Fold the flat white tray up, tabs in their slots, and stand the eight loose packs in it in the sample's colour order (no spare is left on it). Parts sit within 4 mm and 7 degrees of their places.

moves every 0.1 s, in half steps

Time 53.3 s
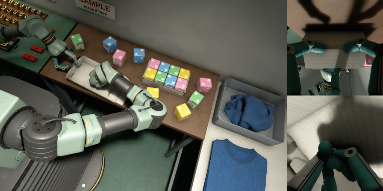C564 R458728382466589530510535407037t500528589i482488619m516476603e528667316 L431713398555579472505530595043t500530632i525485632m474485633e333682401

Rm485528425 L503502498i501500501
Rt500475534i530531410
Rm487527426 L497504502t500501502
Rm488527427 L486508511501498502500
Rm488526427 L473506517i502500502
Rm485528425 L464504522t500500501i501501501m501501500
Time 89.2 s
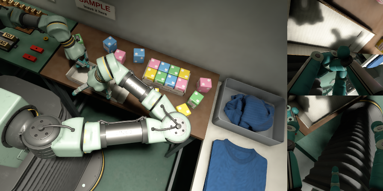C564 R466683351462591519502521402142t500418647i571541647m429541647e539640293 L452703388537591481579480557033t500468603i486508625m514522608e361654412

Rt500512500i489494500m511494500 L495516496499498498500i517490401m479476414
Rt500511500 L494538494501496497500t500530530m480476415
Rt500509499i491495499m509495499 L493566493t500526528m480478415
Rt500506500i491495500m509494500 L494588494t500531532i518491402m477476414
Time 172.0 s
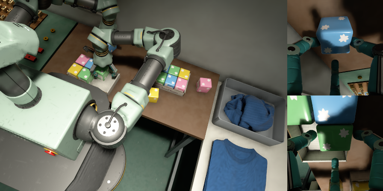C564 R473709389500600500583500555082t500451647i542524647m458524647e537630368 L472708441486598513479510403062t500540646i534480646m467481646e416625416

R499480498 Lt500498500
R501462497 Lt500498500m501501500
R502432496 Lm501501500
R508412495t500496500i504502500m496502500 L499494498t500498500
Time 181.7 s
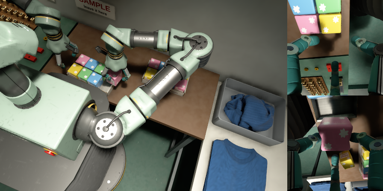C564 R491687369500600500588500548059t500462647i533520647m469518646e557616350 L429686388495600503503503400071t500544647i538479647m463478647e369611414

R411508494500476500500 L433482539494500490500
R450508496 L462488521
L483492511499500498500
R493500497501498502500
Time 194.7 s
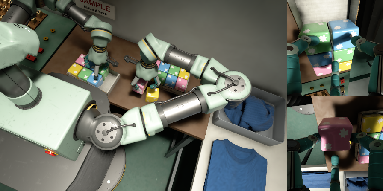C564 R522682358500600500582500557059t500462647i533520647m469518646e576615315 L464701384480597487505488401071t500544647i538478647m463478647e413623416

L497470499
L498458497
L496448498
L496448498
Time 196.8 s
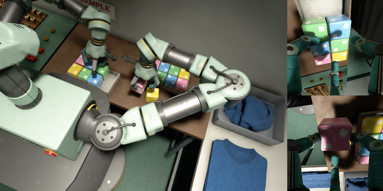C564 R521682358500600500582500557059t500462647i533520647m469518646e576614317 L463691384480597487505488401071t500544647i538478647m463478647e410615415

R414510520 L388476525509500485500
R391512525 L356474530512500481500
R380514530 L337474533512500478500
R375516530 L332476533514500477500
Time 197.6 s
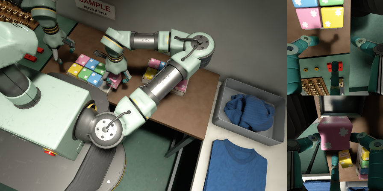C564 R489687366501600500582500557059t500462647i533520647m469518646e555615351 L424684393498600499503499400071t500544647i538478647m463478647e359612411

R428510517
R458506507
hold
hold
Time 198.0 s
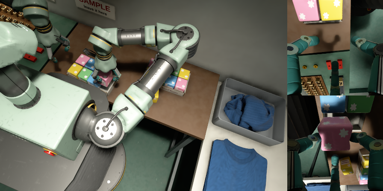C564 R480689369500600500582500557059t500462647i533520647m469518646e547616359 L420684394500600500503500400071t500544647i538478647m463478647e353612409

hold
R499496498
hold
hold
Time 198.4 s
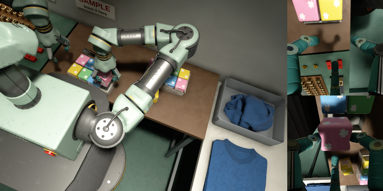C564 R479688369500600500582500557059t500462647i533520647m469518646e547616359 L420684394500600500503500400071t500544647i538478647m463478647e353612409

hold
R502498496 L502496496
R505498497 L505496497
hold
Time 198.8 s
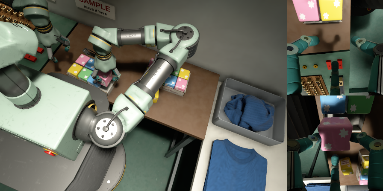C564 R480688369500600500582500557059t500462647i533520647m469518646e547616359 L420684394500600500503500400071t500544647i538478647m463478647e353612409

hold
hold
hold
hold
R515496493 L514500492501508502500t500495500i497502500m504502500
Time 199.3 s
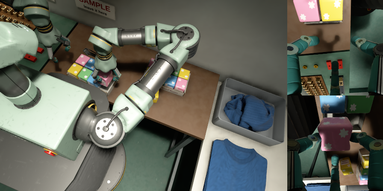C564 R480688369500600500582500557059t500462647i533520647m469518646e548616359 L420684394500600500504500400071t500544647i538478647m463478647e354612409

R533492489 L532502483500516504500t500488500i490506500m511506500
R567486482 L565506469502534511500t500488500i490506500
R600482476 L598510453502552515500t500487500i490506500m511507500
R626478469 L626514441505566520500t500487500i490506500m511507500
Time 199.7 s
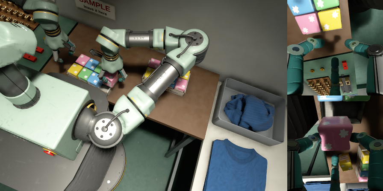C564 R489687367500600500582500557059t500462647i533520647m469518646e554615353 L429685390495600501487500401043t500529647i527484647m475485647e365610413

R643476465 L644516432505576523500t500487500i490506500m511507500
R647474463 L651518428503580524500t500488500i489506500m511506500
R648474462 L652518427500582526500t500494500i491505500m506503500
R647472463 L649520426496582528500t500496500i495503500m504502500
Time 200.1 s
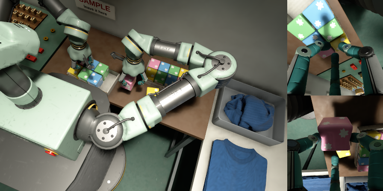C564 R511684362500600500582500557059t500462647i533520647m469518646e570614331 L451688381483598507449497414018t500516647i515491647m485491647e402607414

R645472464 L646522428496580528500t500497499i498502499m504502499
R643472465 L626530438494570525500t500499500i498501500m501501500
R635474468 L602538448495558519500
R611478474 L568544465497538514500t500501500
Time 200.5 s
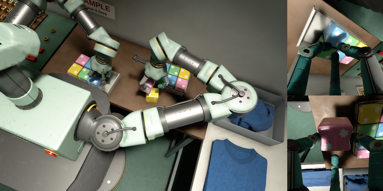C564 R533680357499600500582500557059t500462647i533520647m469518646e578615308 L470692372474596512423487437014t500515647i513492647m487493647e432607404

R582484480 L538546479
R546488488 L515544491499510503500
L503542498
L497544499
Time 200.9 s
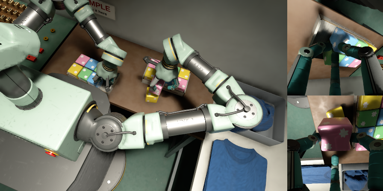C564 R541679355500600500582500557059t500462647i533520647m469518646e580616298 L473699370472595513420485443014t500515647i513492647m487493647e440611401

L497546499
L496548498
L496548498
L494548499
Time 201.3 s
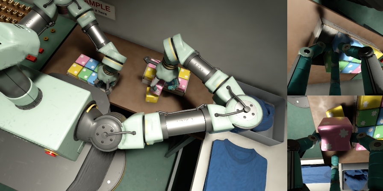C564 R541679355500600500582500557059t500462647i533520647m469518646e580616297 L473706370472595513420485443014t500515647i513492647m487493647e442616402

L493546500
L490536504
L488524503
L486512504
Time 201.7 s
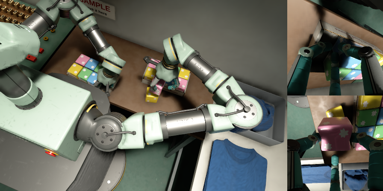C564 R541679355500600500582500557059t500462647i533520647m469518646e580616298 L472712371472595513420485443014t500515647i513492647m487493647e442621402

L486504504
L486500504
L488498503
hold
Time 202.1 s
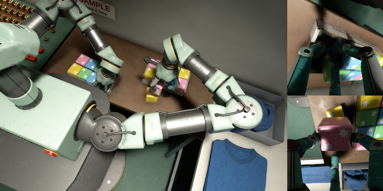C564 R541678355500600500582500557059t500462647i533520647m469518646e580616298 L471713372472595513420485443014t500515647i513492647m487493647e441621403

hold
L502496496
L508496495
L516494499
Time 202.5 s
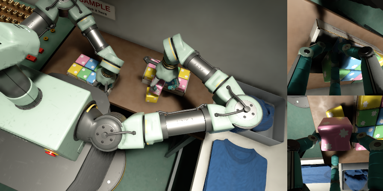C564 R541679355500600500582500557059t500462647i533520647m469518646e580616298 L471712371472595513420485443014t500515647i513492647m487493647e441621403

L521494508
L525494529
L531496549
L531496565e489506509
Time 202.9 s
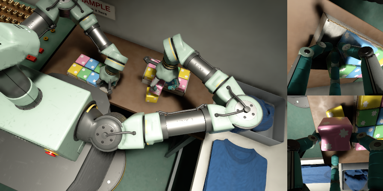C564 R541678355500600500582500557059t500462647i533520647m469518646e580616298 L475712376472595513420485443013t500515647i512493647m487493647e442620402

L532498570e491508508
L522500562e491508508
L512502546
L499502529
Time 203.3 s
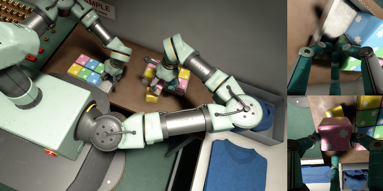C564 R541679355500600500582500557059t500462647i533520647m469518646e580616298 L479712385472595513420484443013t500515647i512493647m487493647e440621403

L493500516
L489500509
L487498506
hold
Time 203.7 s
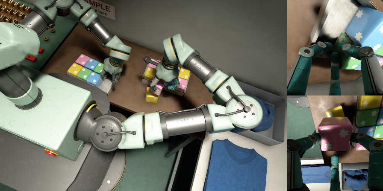C564 R541679355500600500582500557059t500462647i533520647m469518646e580616298 L478713386472595513420485443014t500515647i513493647m487493647e439621404

hold
L501496497
L507494493
L511490491
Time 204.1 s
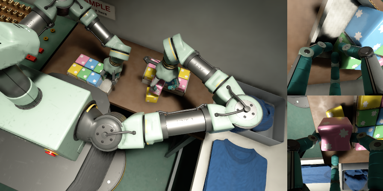C564 R541678355500600500582500557059t500462647i533520647m469518646e580616298 L478712386472595513420485443014t500515647i513493647m487493647e439621404

L513484490
L509468492
L507452496
L502434496
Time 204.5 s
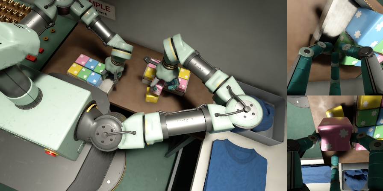C564 R541679355500600500582500557059t500462647i533520647m469518646e580616298 L480708385472595514420485443014t500515647i513493647m487493647e440619403

L501424497
L498426497
L498438497
L498458497
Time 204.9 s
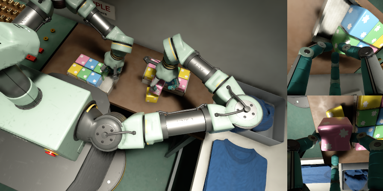C564 R541678355500600500582500557059t500462647i533520647m469518646e580616298 L480698385473595514419485443014t500515647i513493647m487493647e439611402

hold
hold
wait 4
R494498499 L496498500
L493498500
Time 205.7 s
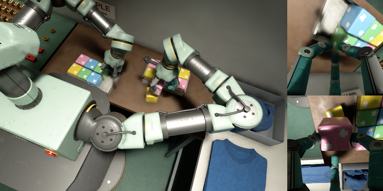C564 R541679355500600500582500557059t500462647i533520647m469518646e580616298 L481696385472595513420485443014t500515647i513493647m487493647e438609402

hold
R494496499
hold
hold
hold
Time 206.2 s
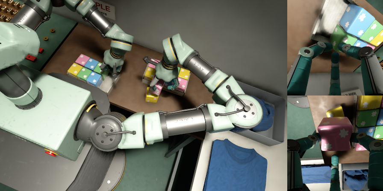C564 R541679355500600500582500557059t500462647i533520647m469518646e580616298 L480696385472595513420485443014t500515647i513493647m487493647e438609402

R480500503 L494482499t500504500i504498500m497498500
R459504506 L488468500t500512500i511494500m490494500
R424508514e486484568 L467452504498500497500t500520500i518490500m483490500
R395514520 L440448509496500490500t500523500i521488500m479488500
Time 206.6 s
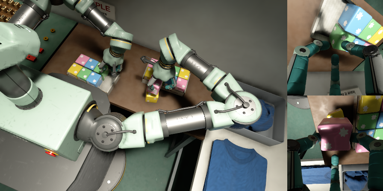C564 R537679356500600500582500557059t500462647i533520647m469518646e580616302 L479693385472595514420485443034t500527647i522488647m479488647e436607402

R370516526 L398456514493500485500
R358518529 L366466519491500482500
R354520530 L342476523490500480500
R354520530 L333480523489500479500
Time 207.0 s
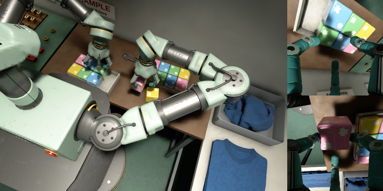C564 R518682361501600500582499557059t500462647i533520647m469518646e574613321 L463688388480598510418489443068t500543647i537479647m464479647e416602409

R355522529 L329482521489500479500
R354520527 L328484519488500477500
R354520527 L331484520489500479500
R359520526 L339486517489500479500
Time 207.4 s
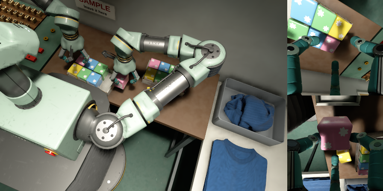C564 R497685365501600500582500557059t500462647i533520647m469518646e561614344 L439685392492600504417496444069t500543647i537479647m463479647e382603413

R380516523 L366488515492500484500
R407512517 L400490510493500488500
R443506510 L441494504496500493500
R472504504
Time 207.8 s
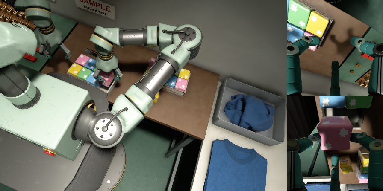C564 R480688369501600500582500557059t500462647i533520647m469518646e548615358 L421684394500600500417500444069t500543647i537479647m463479647e356606408

hold
hold
hold
hold
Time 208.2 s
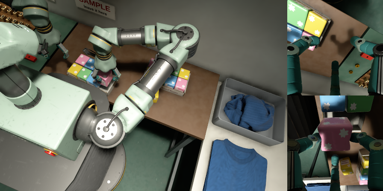C564 R480688369500600500582500557059t500462647i533520647m469518646e547616359 L420684394500600500417500444069t500543647i537479647m463479647e354606407

hold
hold
R502498496
R504498495 L503496498
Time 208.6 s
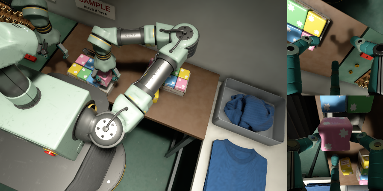C564 R479688369500600500582500557059t500462647i533520647m469518646e547616359 L420684394500600500417500444069t500543647i537479647m463479647e354606407

hold
hold
hold
hold
R498502497500506500500
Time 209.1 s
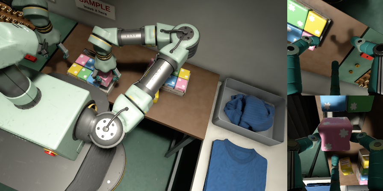C564 R480688369500600500582500557059t500462647i533520647m469518646e547616359 L420684394500600500417500444069t500543647i537479647m463479647e354606407

R493510497500510500500
R493520497
R495528496
R496534498
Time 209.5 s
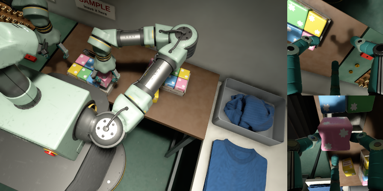C564 R479691369500600500585500553059t500462647i533520647m469518646e547618360 L420684394500600500417500444069t500543647i537479647m463479647e354606407

R496538498
R496540498
R497542499
R499544494
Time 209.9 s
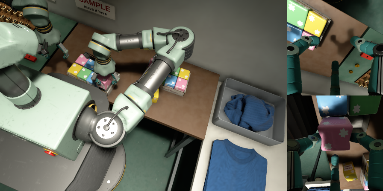C564 R478697369500600500585500553059t500462647i533520647m469518646e546622362 L420684394500600500417500444069t500543647i537479647m463479647e354606407

R499544491
R499544491
R500544493
R500542496
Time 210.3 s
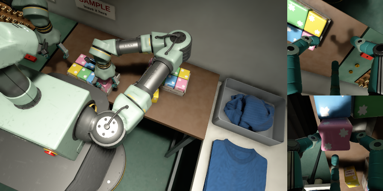C564 R478703368500600500585500553059t500462647i533520647m469518646e545627363 L420684394500600500417500444069t500543647i537479647m463479647e354606407

R500536496
R501526497
R501516497
Rt500498500i501500500m497502500
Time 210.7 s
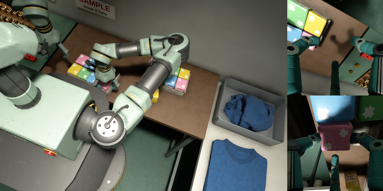C564 R478708368500600500585500553059t500462647i533520647m469518646e545631363 L420684394500600500417500444069t500543647i537479647m463479647e354606407

R502502496t500493500i506502500m492504500
Rt500490500i509504500m489506500
R504498495t500491499
R502498496
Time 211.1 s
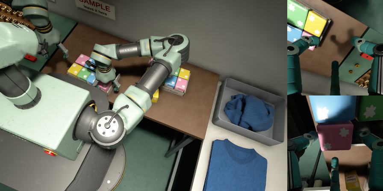C564 R478709368500600500585500553077t500453647i540523647m460523646e545631363 L420684394500600500417500444069t500543647i537479647m463479647e354606407

Rt500498500
hold
hold
R501480497500502500500
R501460497
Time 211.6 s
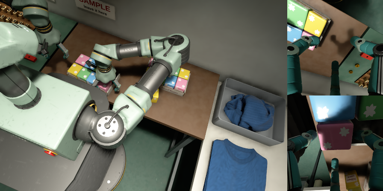C564 R478708368500600500585500553081t500451647i542524647m458524646e545631363 L420684394500600500417500444069t500543647i537479647m463479647e354606407

R505426497
R511404495500504500500t500496500i504502500m496502500
R530404491498516501500t500495500i505503500m495503500
R552420484496532500500
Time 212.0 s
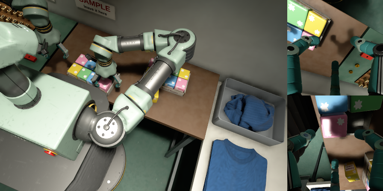C564 R480696368500600500587500550089t500447647i545526647m455526646e547623360 L420684394500600500417500444069t500543647i537479647m463479647e354606407

R588448476490554499500
R622470469487574498500t500499500 L502498496
R647486463485588495500
R663494460485596495500
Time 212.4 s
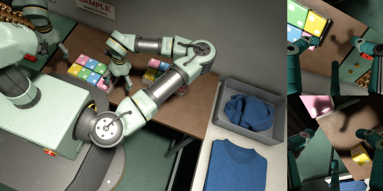C564 R497691364500600494599501516092t500446647i547527647m453527646e561620347 L420684394500600500417500444069t500543647i537479647m463479647e354606407

R668498457483600492500
R668500457482602490500
R658502459481600488500
R644504463483594487500
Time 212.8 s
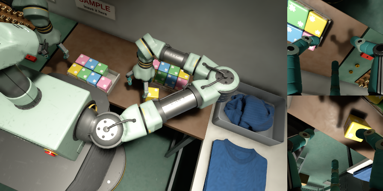C564 R522691358498599485594496465092t500446647i547527647m453527646e575622324 L421684394500600500417500444069t500543647i537479647m463479647e354606407

R610510472486570490500
R576516479
R542514488
hold
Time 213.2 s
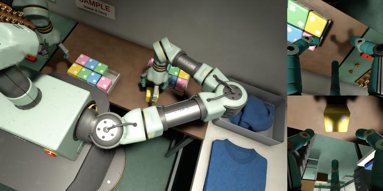C564 R533693354497598481583491445092t500446647i547527647m453527646e579625312 L421684394500600500417500444069t500543647i537479647m463479647e354606407

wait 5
R497498499
hold
hold
R496512500502502499500
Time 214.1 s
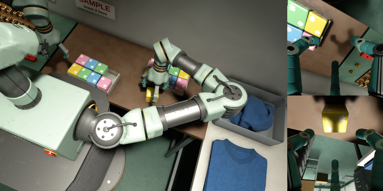C564 R534694354498598481583491444092t500446647i547527647m453527646e579625312 L421684394500600500417500444069t500543647i537479647m463479647e354606407

R496528500502504499500t500504500i497498500m504498500
R496552500t500502500i497499500m503498500
R496568500t500502500i497499500m503498500e499532517
R497570499500502500500t500501500m502499500e497530518
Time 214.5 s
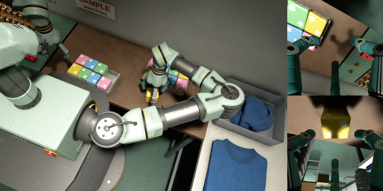C564 R534701355498598481582491443086t500448647i544526647m456525646e579628313 L421684394500600500417500444069t500543647i537479647m463479647e354606407

R497560499t500502500i498498500m503499500e498526515
R497540499t500507500i494496500m506497500
Rt500512500i490494500m509495500
Rt500502500i498499500m502498500
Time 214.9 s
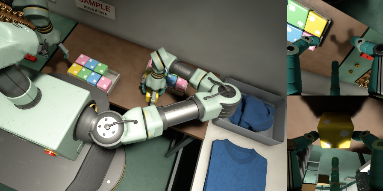C564 R534708355498598481581491443070t500457647i537521647m463522646e579631315 L421684394500600500417500444069t500543647i537479647m463479647e354606407

Rt500502500i497498500m504498500
Rt500501500m501500500
R498496497t500504499i496498499m503498499
R498484497
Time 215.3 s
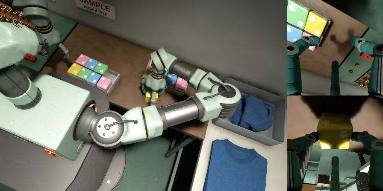C564 R534708355498598481581491443067t500458646i536521647m465520646e579631315 L421684394500600500417500444069t500543647i537479647m463479647e354606407

R498464497t500503500m502499500
R499430498t500502500i498498500
R497400499
R492390503t500502500i497498500m502499500
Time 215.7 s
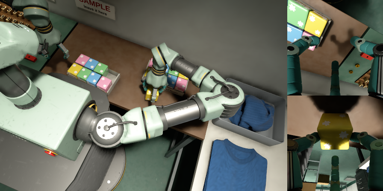C564 R534699355498598481581491442064t500460646i534520646m466520646e579628313 L421684394500600500417500444069t500543647i537479647m463479647e354606407

R481394507500496500500
R462418519500478500500t500503500
R440442532499456498500
R411466550499432498500i498498500m501499500
